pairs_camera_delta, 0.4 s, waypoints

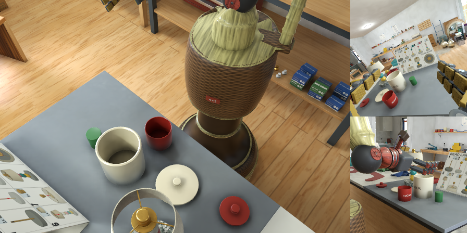R -173 -353 963, -47 76 -46, -80 -13 59, 132. Camera 867, -1 -59 -81

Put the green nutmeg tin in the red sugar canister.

position x=-3 y=+15 z=-3 rotation rx=+3.5 ry=-0.1 rz=-1.2 grip=-40
